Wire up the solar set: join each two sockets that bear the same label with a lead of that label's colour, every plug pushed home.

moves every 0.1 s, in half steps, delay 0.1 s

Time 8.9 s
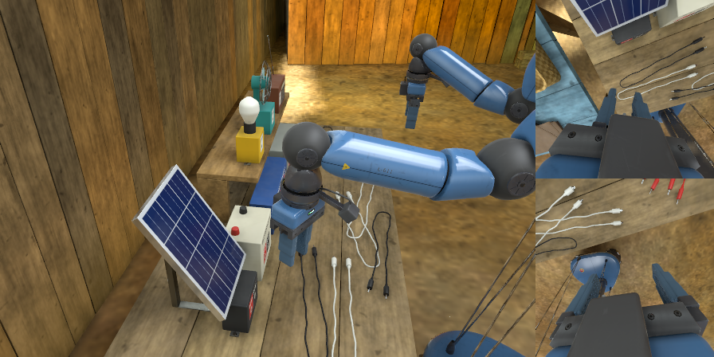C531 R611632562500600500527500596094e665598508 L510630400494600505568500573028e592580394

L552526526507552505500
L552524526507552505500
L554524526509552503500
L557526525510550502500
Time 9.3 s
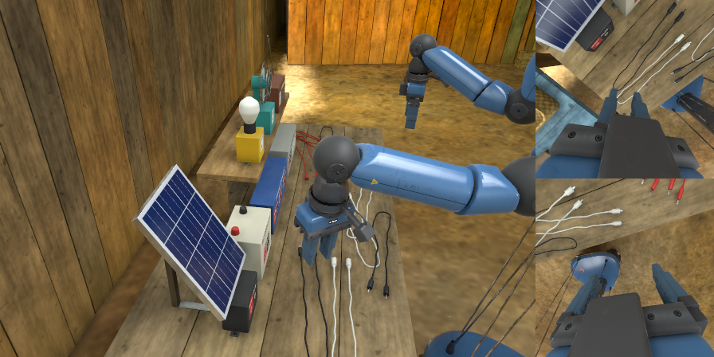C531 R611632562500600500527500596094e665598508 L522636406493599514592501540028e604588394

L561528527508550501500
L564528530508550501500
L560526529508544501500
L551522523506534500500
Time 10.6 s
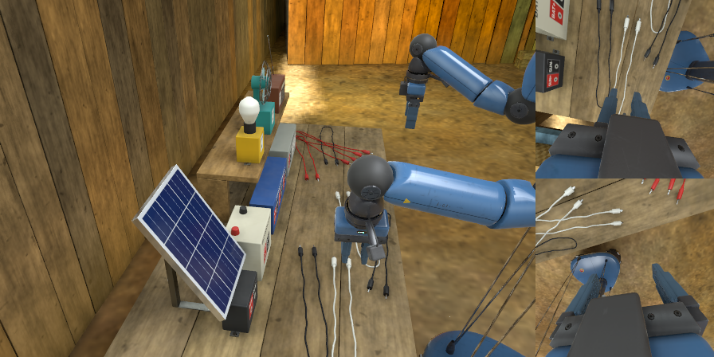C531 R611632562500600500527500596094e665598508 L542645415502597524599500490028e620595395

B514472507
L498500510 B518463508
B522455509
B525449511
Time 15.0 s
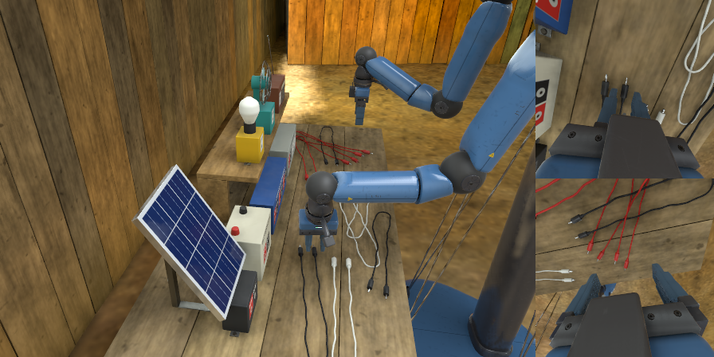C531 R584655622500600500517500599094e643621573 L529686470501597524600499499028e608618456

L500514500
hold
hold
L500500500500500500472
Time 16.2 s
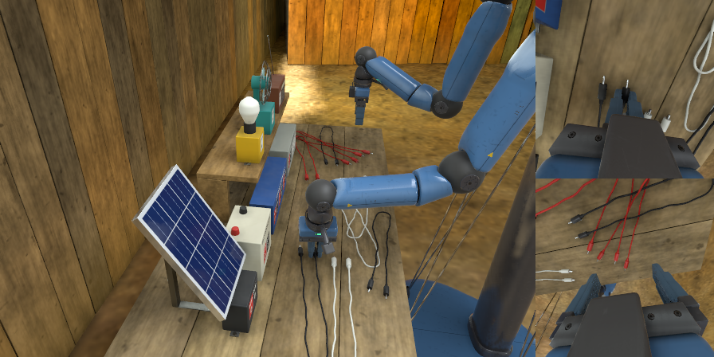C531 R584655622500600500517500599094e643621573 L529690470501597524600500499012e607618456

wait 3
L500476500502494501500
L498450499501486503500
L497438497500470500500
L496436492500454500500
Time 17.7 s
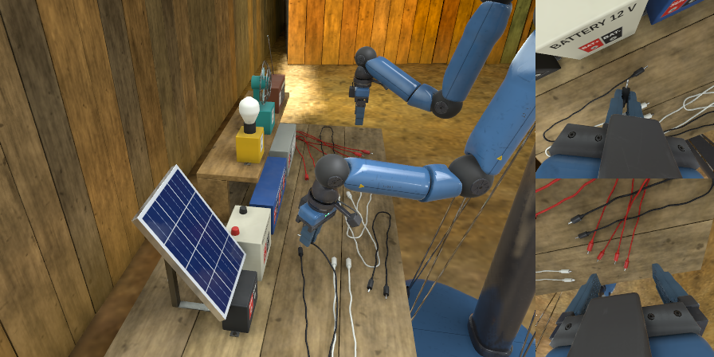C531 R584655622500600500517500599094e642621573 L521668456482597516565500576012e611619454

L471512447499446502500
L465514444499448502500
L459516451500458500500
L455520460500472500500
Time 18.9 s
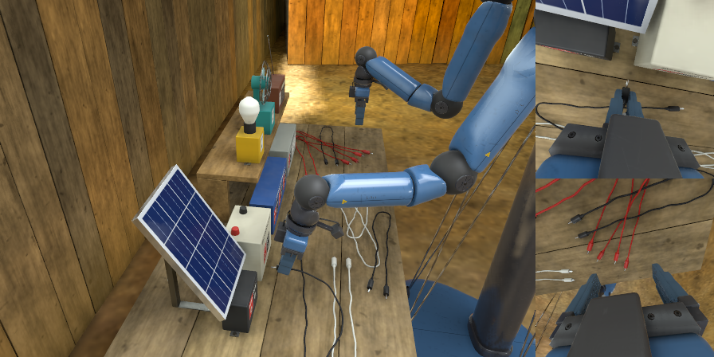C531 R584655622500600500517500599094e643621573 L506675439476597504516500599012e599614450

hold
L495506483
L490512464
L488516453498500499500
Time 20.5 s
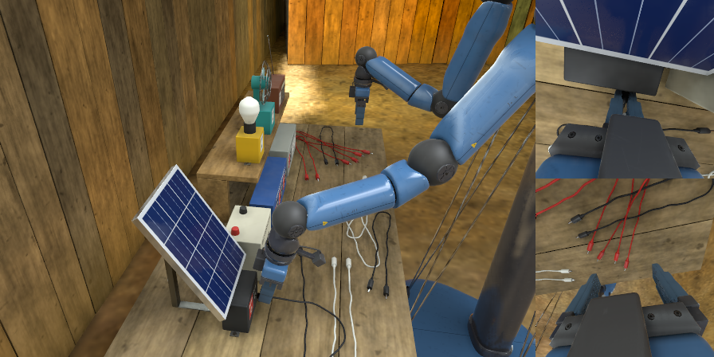C531 R584655622500600500517500599094e643621573 L495681423477597503516501599012e583603441

hold
L484496503
L475494504
L468492505
L466492505
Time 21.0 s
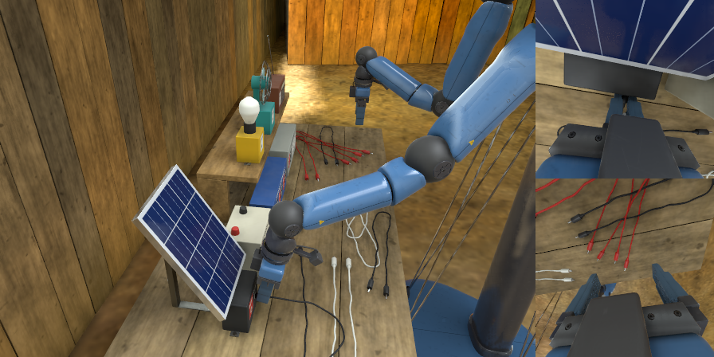C531 R584655622500600500517500599094e643621573 L494681423479598503516500599012e580601441

hold
L471494502
L487496500
L503498499
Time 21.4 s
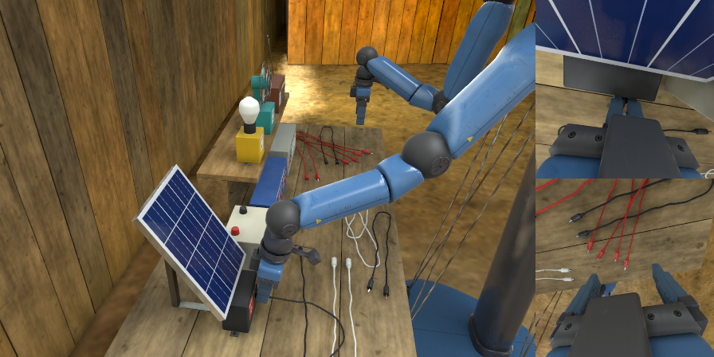C531 R584655622500600500517500599094e643621573 L494681423480598503516500599012e578598441

L504498500
L504496501
hold
hold
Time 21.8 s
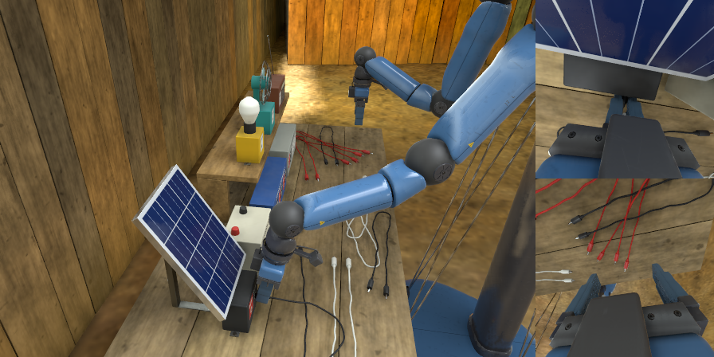C531 R583655622500600500517500599094e642621574 L494681423477597503516501599012e582603442

L502498501500500500500 B500500500
hold
hold
hold
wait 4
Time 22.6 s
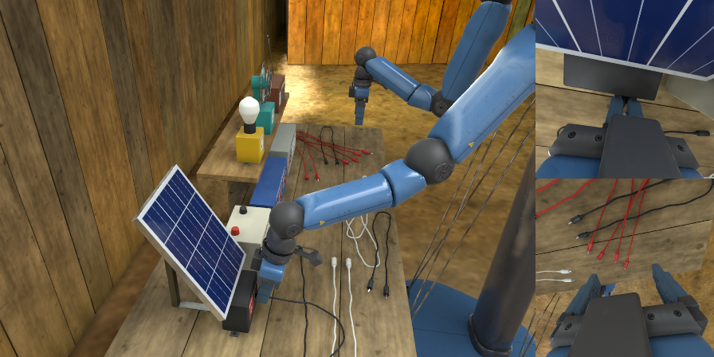C531 R584655622500600500517500599094e642621574 L494681423477597503516501599012e582602442

L502498501500500500516
hold
hold
hold
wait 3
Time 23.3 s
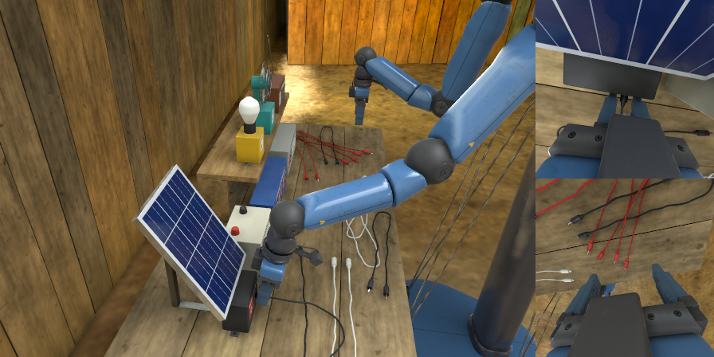C531 R584655622500600500517500599094e642621574 L494681423477597503516501599028e582602442

L503486499502500501500
L510462497504502501500
L525440501502510501500
L544426508500522500500
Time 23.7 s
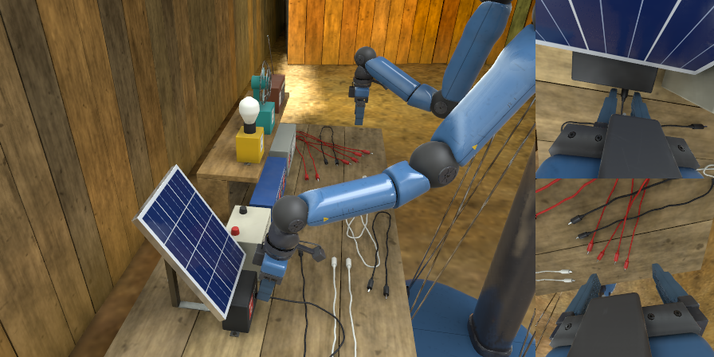C531 R584655622500600500517500599094e642621574 L495676423476597504518500598028e584604442

L558442521500536500500
L566472535500546500500
L559496547501550498500
L544504559501552498500
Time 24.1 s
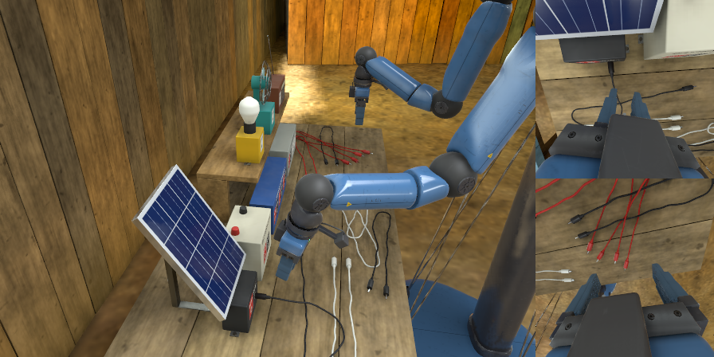C531 R584655622500600500517500599094e642621574 L508665429478597511545500589028e596612444

L530504564502552501500
L523504566502550501500
L518504566501550498500
L516504568501552498500
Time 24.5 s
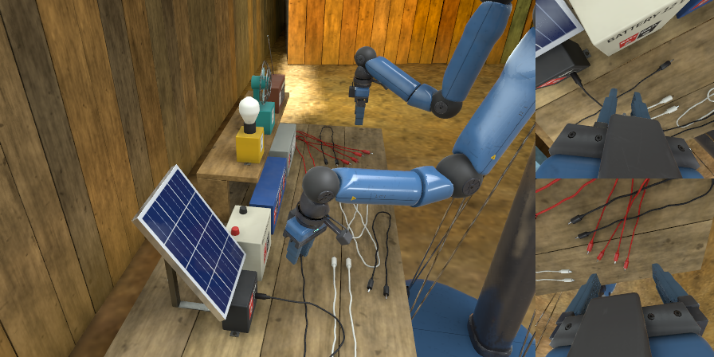C531 R584655622500600500517500599094e642621574 L515667443484597519576500565028e602615448

L516504568500550500500
L515504569502550501500
L514504571502550501500
L513508573500550500500
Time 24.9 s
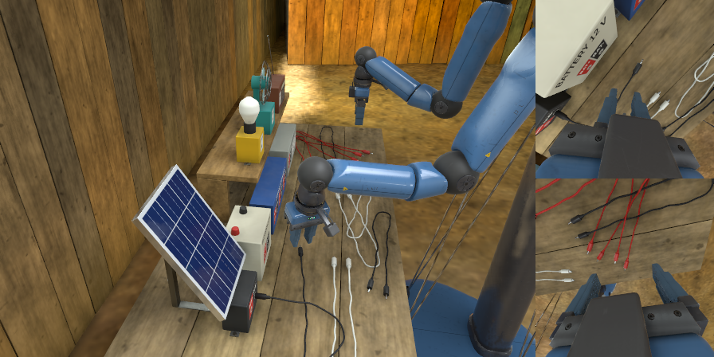C531 R584655622500600500517500599094e642621574 L518668459493597524595500530028e602616452

L512526560500544500500
L507548533500534500500
L502548511502522501500
L502530501
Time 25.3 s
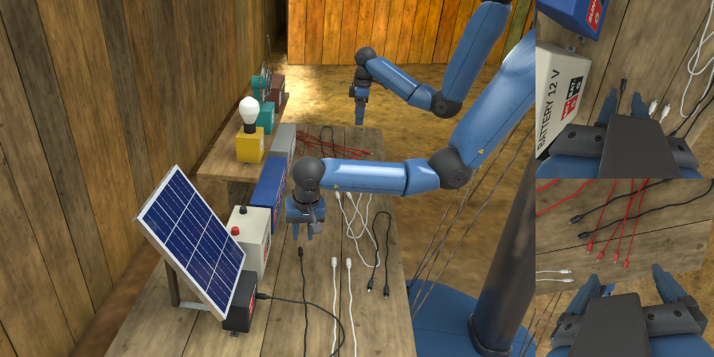C531 R584655622500600500517500599094e642621574 L520675469500597524600500500028e600615456

L501514498
L500504500500500500500
L500500500
hold
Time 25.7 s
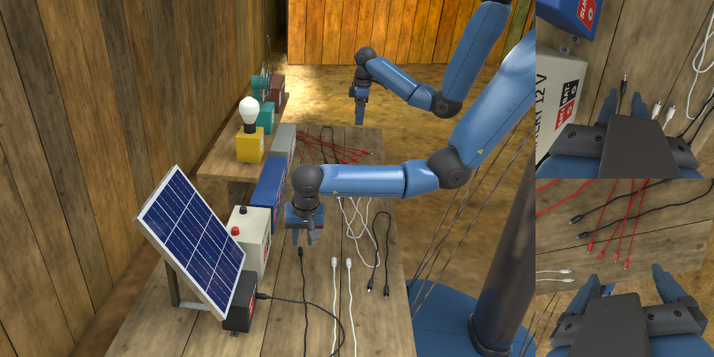C531 R584655622500600500517500599094e642621574 L520678469501597525600500498028e599615456

hold
hold
L499516502
L498534506498498499500
L498540506
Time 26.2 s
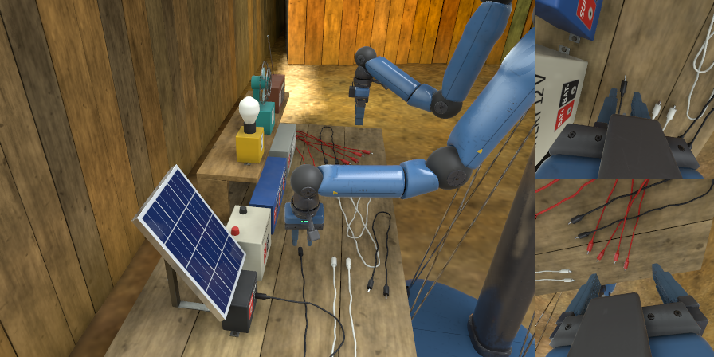C531 R584655622500600500517500599094e642621574 L520680469501597525600500498028e599614456

L499540504
L500534500
L500522500
hold
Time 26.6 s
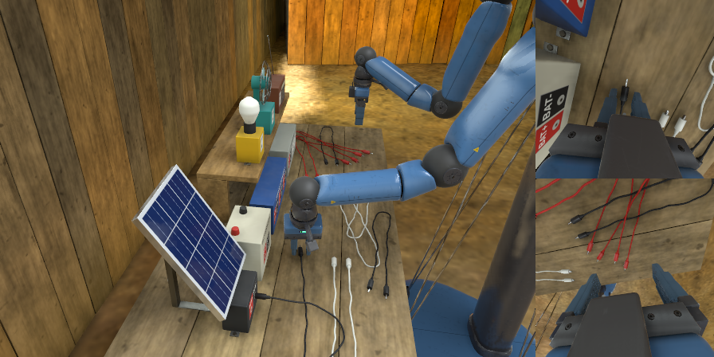C531 R584655622500600500517500599094e642621574 L519688470501597524600499499028e597613456

L500502500
L501500498499500502472
hold
hold
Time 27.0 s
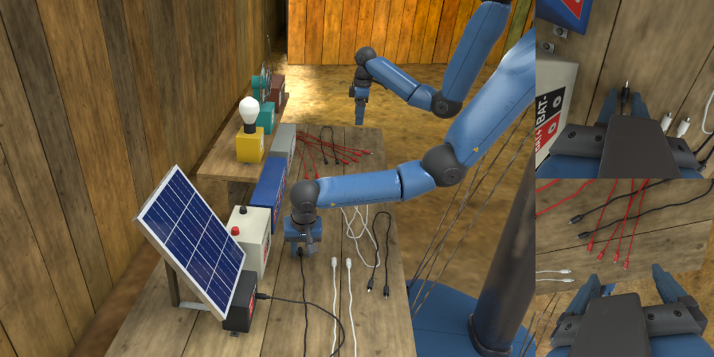C531 R584655622500600500517500599094e642621574 L519690470500597524600500499028e597613456

hold
hold
hold
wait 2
L500478500500496500500
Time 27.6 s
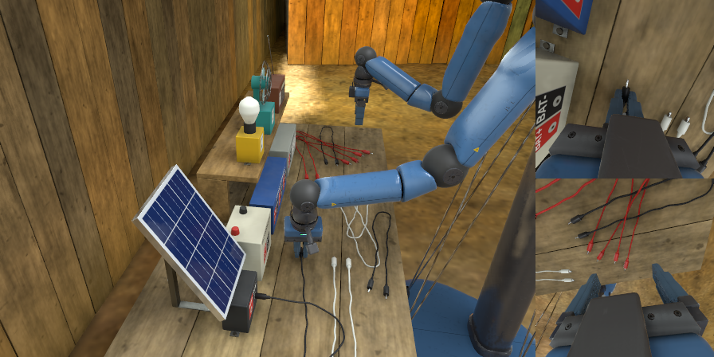C531 R584655622500600500517500599094e642621574 L519690470500597524600500499012e597614456

L499456502501488498500
L499448504501472498500
L497450508500458500500
L497456514500452500500
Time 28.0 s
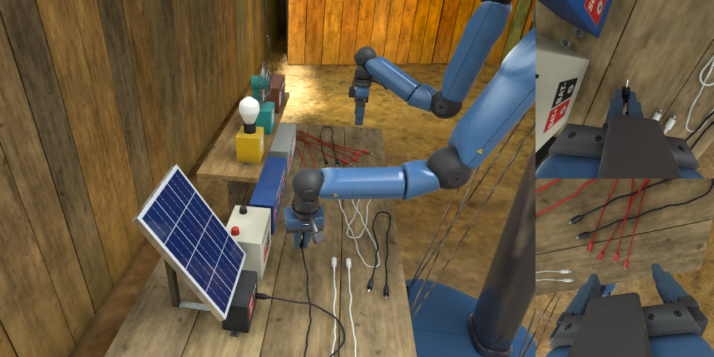C531 R584655622500600500517500599094e642621574 L519681471497597524599500515012e600615456

L496464522500450500500
L496472528500448500500
L495480532500448500500
L493488536500450500500
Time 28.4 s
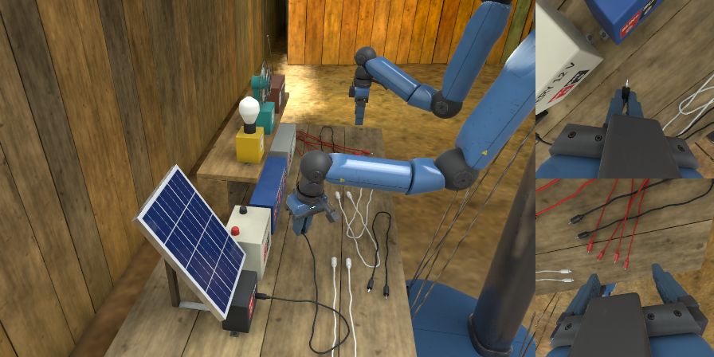C531 R584655622500600500517500599094e642621574 L518673476488597520586500552012e605617458

L495496537500450500500
L497500537502448501500
L497502537502448501500
L496504539500448500500
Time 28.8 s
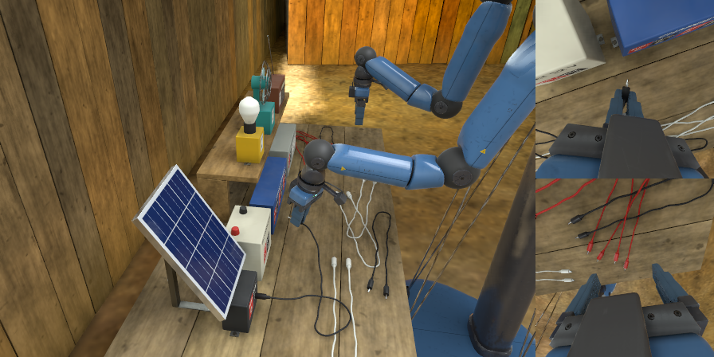C531 R584655622500600500517500599094e642621574 L517672484481597515559500581012e607618461

L496506541500450500500
L496508539500456500500
L498508535500462500500
L498506527502474501500
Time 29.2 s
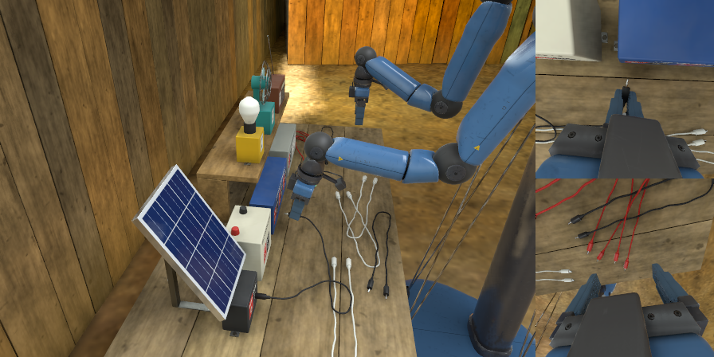C531 R584655622500600500517500599094e642621574 L516674493477597506527500596012e606617465

L498502516502486501500
L500500506500494500500
hold
hold
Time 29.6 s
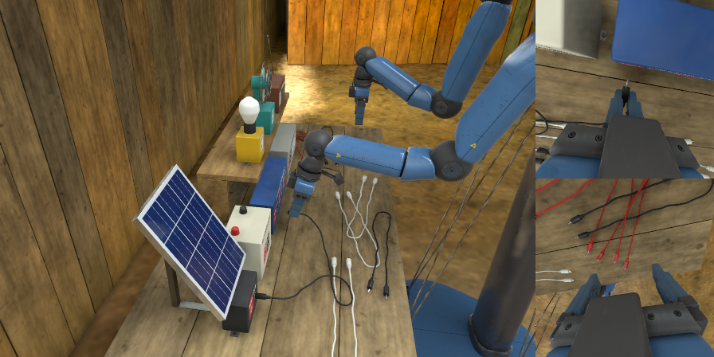C531 R584655622500600500517500599094e642621574 L516675496476597504517500599012e605616467

L500500500
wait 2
L503508516
L502520535
L500526545501498498500
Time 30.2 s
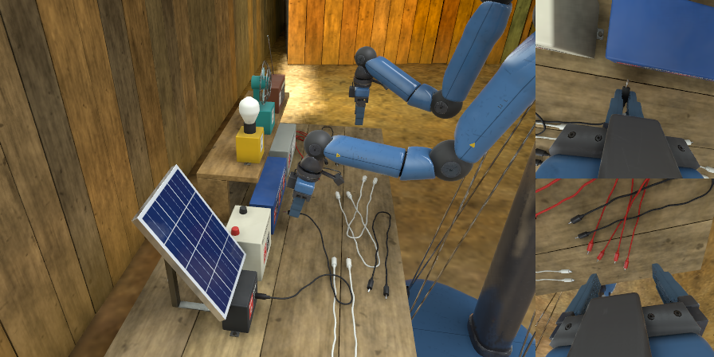C531 R584655622500600500517500599094e642621574 L516676499476597504517500599012e605616468

L500526547
L491516535500500500500
L485508518
L482502508
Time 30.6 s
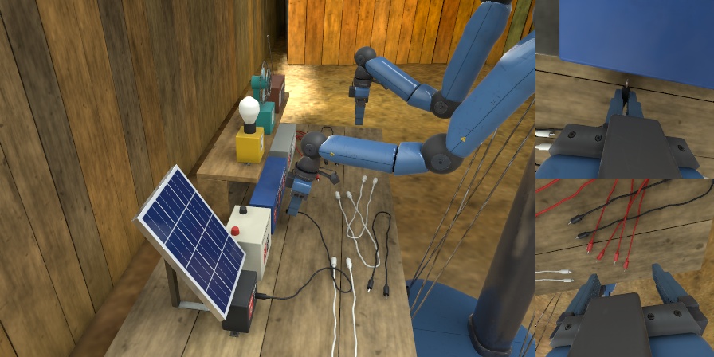C531 R584655622500600500517500599094e642621574 L514681507477597504516500599012e601614472

L482500504
L480498503
L482498502
L487498501
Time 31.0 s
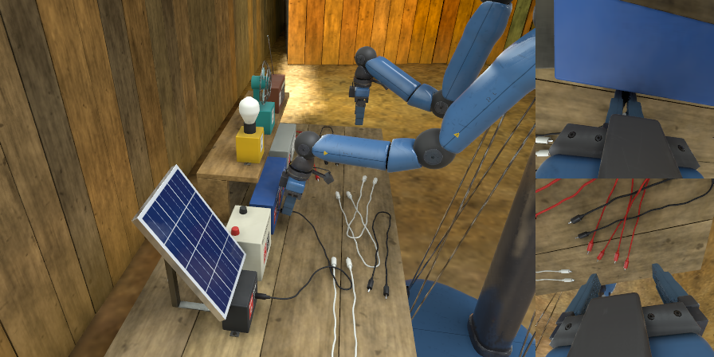C531 R584655622500600500517500599094e642621574 L511681508477597504516500599012e597612474

hold
hold
hold
L484496503
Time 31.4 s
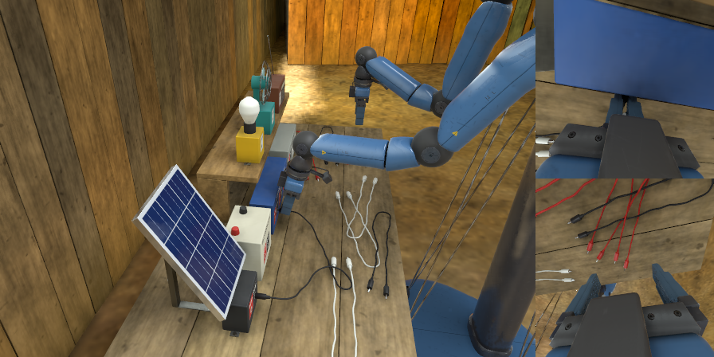C531 R584655622500600500517500599094e642621574 L510681508478597504516500599012e595611475

L475494504
L466492505
L462490505
L464492506
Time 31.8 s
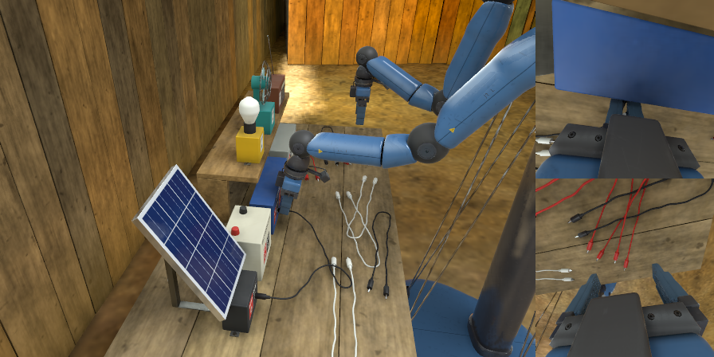C531 R585655622500600500517500599094e642621574 L509681508480598503517500599012e592609476

L473494505
L489496500
L505498498
L507498498
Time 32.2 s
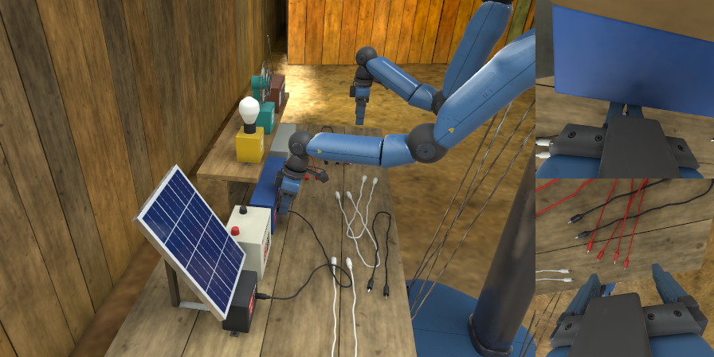C531 R584655622500600500517500599094e642621574 L508681508478598504517500599012e592609476

L507498498
hold
hold
L503498499500500500500 B500500500
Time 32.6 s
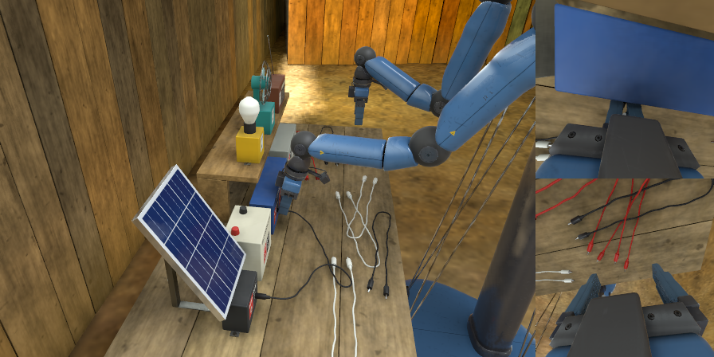C531 R583655622500600500517500599094e642621574 L508681508476597504516500599012e595610475

hold
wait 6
L502498501500500500516
hold
hold
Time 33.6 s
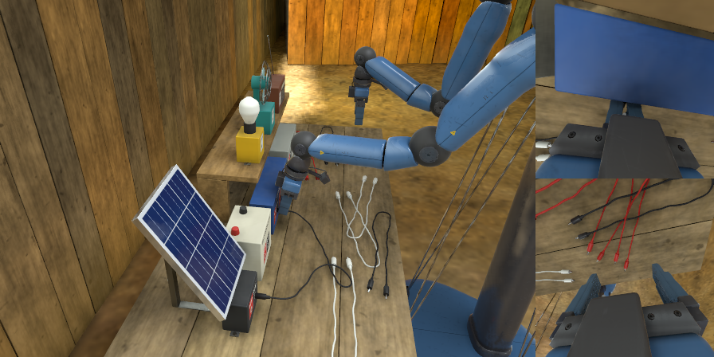C531 R583655622500600500517500599094e642621574 L508681508476597504517500599012e595610475

hold
hold
L505486498
L512462496498500499500
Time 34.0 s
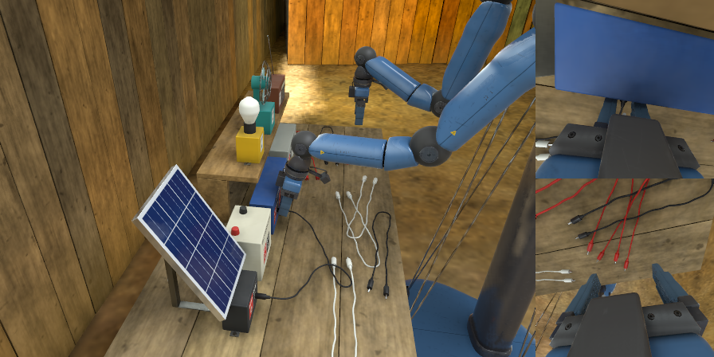C531 R584655622500600500517500599094e642621574 L509681508476597504517500599028e595610475

L527444480498492499500
L546438457500482500500
L559450432500470500500
L567472416500460500500
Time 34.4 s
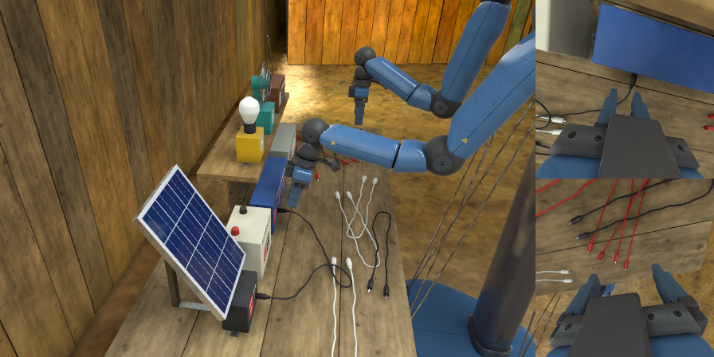C531 R583655622500600500517500599094e642621574 L516669502476597502507500600028e602615471

L567490410500452500500
L564500413499448502500
L560502418497448501500
L560504420498448499500
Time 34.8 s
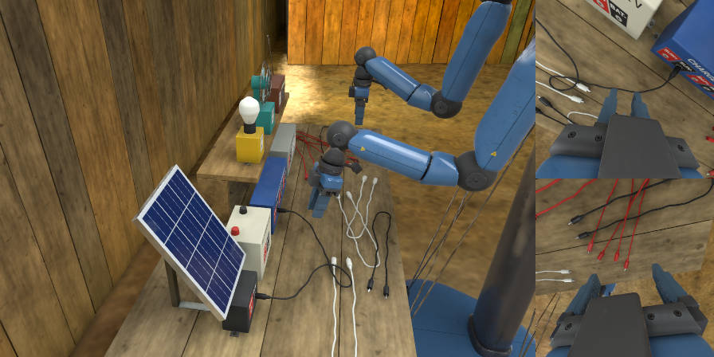C531 R584655622500600500517500599094e642621574 L531666483476597493471500596028e618621463

L559504422500448500500
L559502422499450502500
L561502420497450501500
L562504418497448501500
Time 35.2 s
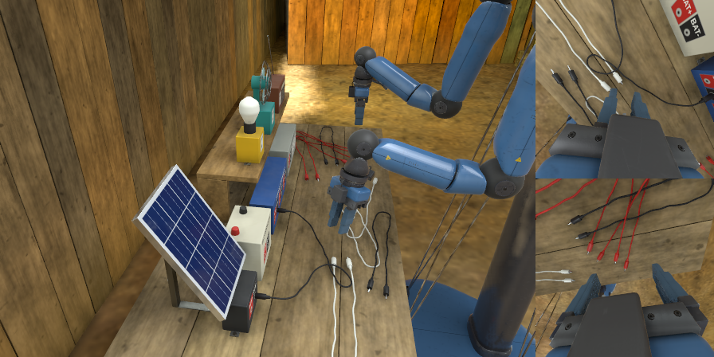C531 R583655622500600500517500599094e642621574 L544667466480597484436499577028e631623458

L565510415498450499500
L569516412498452499500
L557530427497460501500
L537544452497470501500
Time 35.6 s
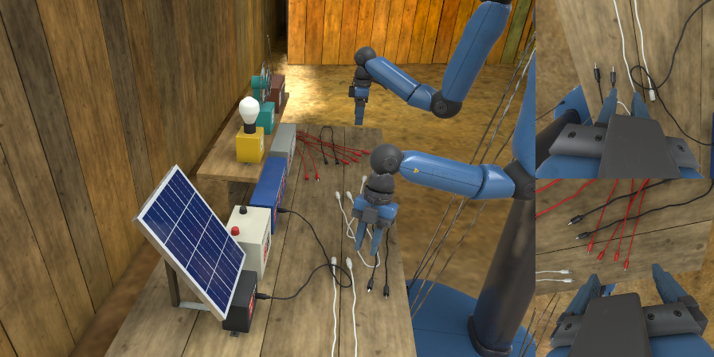C531 R584655622500600500517500599094e642621574 L559670447487596477412499548028e644622456

L520542475498484499500
L507528492498494499500
L500514500
L500506500
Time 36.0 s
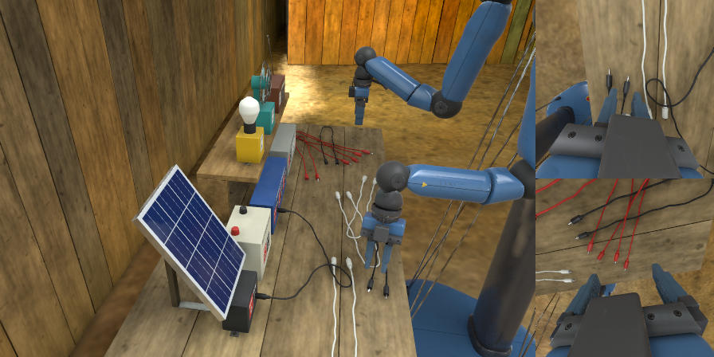C531 R584655622500600500517500599094e642621574 L563678442490596475407500538028e649622457

L500500500
hold
hold
L498502499
